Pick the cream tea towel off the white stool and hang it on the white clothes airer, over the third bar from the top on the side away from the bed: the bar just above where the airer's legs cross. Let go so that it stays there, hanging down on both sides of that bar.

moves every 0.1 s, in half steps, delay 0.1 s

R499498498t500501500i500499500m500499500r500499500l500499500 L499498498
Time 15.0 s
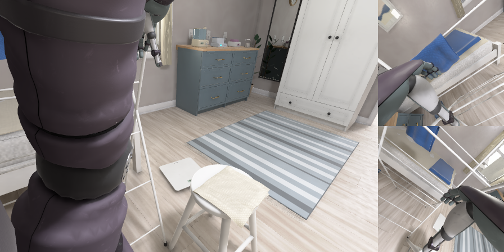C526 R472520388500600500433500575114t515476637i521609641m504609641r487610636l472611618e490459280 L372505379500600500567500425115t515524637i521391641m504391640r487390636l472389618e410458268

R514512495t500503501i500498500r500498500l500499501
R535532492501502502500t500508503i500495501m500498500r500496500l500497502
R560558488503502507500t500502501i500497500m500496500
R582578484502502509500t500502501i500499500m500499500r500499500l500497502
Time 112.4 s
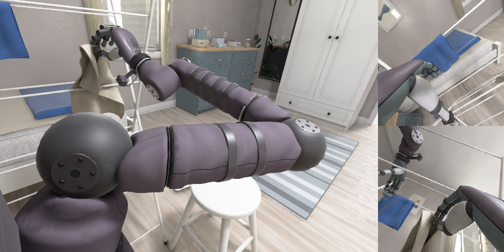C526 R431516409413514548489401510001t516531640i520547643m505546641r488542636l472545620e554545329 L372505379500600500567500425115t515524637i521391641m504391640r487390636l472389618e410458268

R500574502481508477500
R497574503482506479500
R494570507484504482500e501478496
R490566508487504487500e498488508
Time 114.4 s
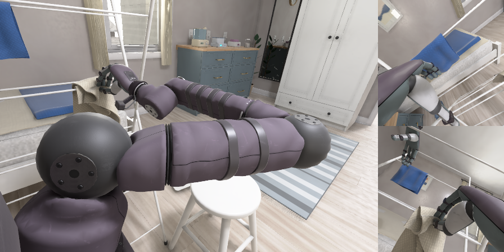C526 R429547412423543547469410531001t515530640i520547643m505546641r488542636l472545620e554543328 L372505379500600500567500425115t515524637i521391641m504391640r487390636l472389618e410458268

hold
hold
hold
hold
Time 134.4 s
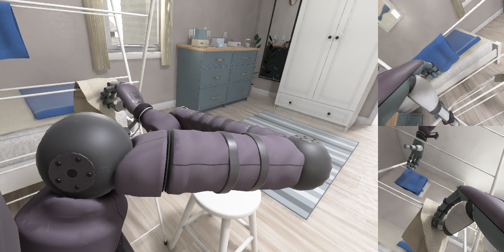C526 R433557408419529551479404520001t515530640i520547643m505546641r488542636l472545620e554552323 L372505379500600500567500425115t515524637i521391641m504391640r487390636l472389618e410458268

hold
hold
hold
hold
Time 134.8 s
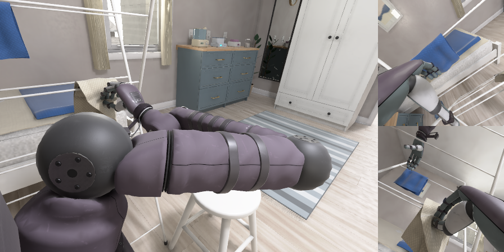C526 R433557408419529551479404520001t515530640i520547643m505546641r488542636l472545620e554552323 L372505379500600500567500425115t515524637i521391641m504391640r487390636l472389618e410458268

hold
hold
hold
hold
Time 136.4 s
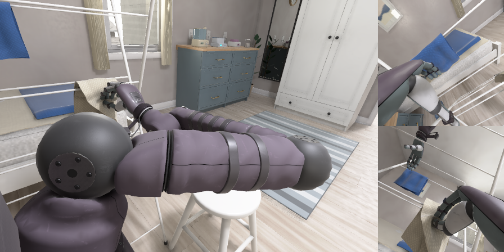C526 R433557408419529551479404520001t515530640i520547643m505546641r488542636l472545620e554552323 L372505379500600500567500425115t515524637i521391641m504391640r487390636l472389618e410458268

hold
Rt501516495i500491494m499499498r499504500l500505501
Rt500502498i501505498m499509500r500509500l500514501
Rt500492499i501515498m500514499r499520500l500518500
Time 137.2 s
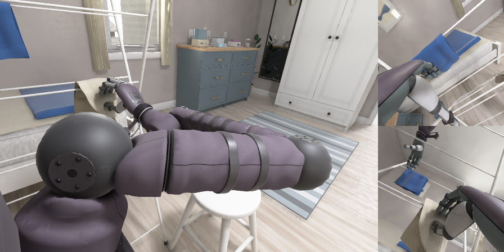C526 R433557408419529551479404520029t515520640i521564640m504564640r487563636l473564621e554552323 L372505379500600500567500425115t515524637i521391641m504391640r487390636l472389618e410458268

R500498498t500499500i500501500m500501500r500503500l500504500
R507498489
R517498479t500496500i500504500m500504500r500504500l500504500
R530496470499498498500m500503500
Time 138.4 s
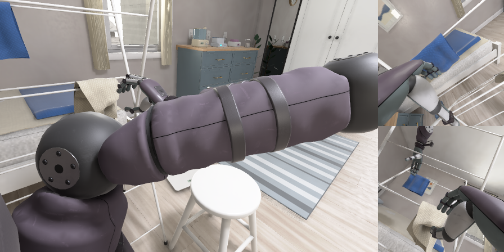C526 R453554400417541538466409526045t515512640i521572640m504572641r487572636l473575621e553515310 L372505379500600500567500425115t515524637i521391641m504391640r487390636l472389618e410458268

hold
hold
hold
hold
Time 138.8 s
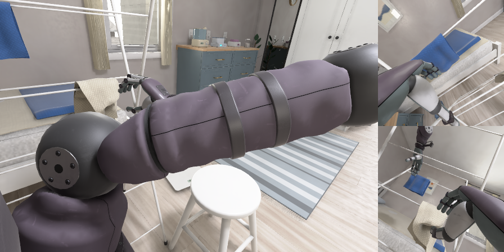C526 R453554400417542537466410526045t515512640i521572640m504572641r487572636l473575621e552513310 L372505379500600500567500425115t515524637i521391641m504391640r487390636l472389618e410458268

hold
hold
hold
hold
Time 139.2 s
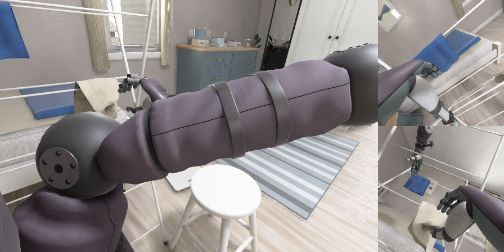C526 R453554400417542537466410526045t515512640i521572640m504572641r487572636l473575621e552513310 L372505379500600500567500425115t515524637i521391641m504391640r487390636l472389618e410458268

hold
hold
hold
hold
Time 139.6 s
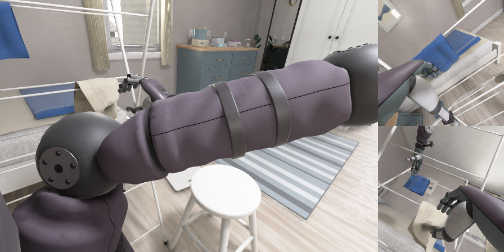C526 R453554400417542537466410526045t515512640i521572640m504572641r487572636l473575621e552513310 L372505379500600500567500425115t515524637i521391641m504391640r487390636l472389618e410458268

hold
hold
hold
hold
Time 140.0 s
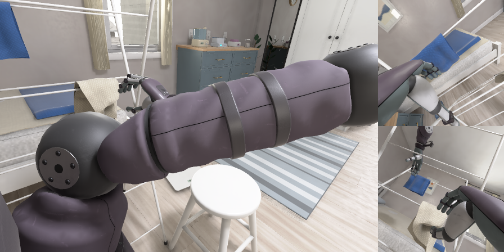C526 R453554400417542537466410526045t515512640i521572640m504572641r487572636l473575621e552513310 L372505379500600500567500425115t515524637i521391641m504391640r487390636l472389618e410458268

hold
hold
hold
hold
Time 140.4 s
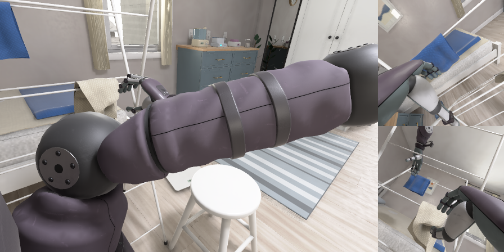C526 R453554400417542537466410526045t515512640i521572640m504572641r487572636l473575621e552513310 L372505379500600500567500425115t515524637i521391641m504391640r487390636l472389618e410458268

hold
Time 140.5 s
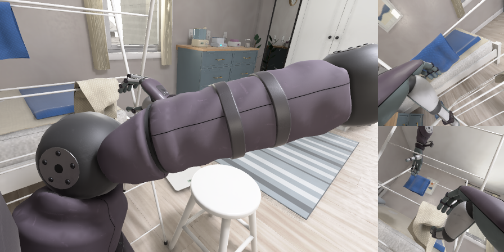C526 R453554400417542537466410526045t515512640i521572640m504572641r487572636l473575621e552513310 L372505379500600500567500425115t515524637i521391641m504391640r487390636l472389618e410458268

hold
hold
hold
hold
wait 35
done
